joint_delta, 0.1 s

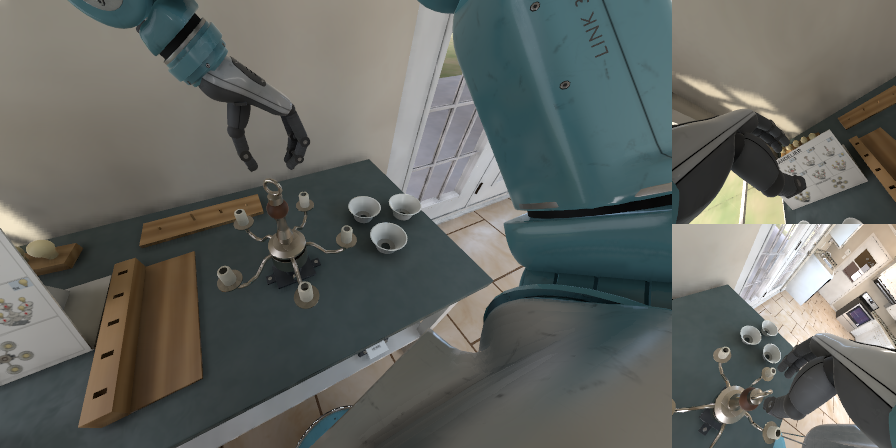R joints 146 13 -122 85 125 -110 158, 481 -159 326, 0 8 -100, -25 -97 -8, 42, tips 15 18 124, 21 76 125, 4 75 125. L joints 151 42 -93 64 96 -99 22, 539 330 549, 0 0 -100, -100 0 0, 50, tips 15 -14 125, 21 -79 125, 4 -80 126. Torso joints 224. Base. Head -37 47. Camera 167 -48 517, 54 -42 -73, -61 -79 0

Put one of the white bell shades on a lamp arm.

R533562489556464532330500t500500500i500501500m500500500 L501498500497500499499501t500500500i500500500m500500500 T499 B500500500
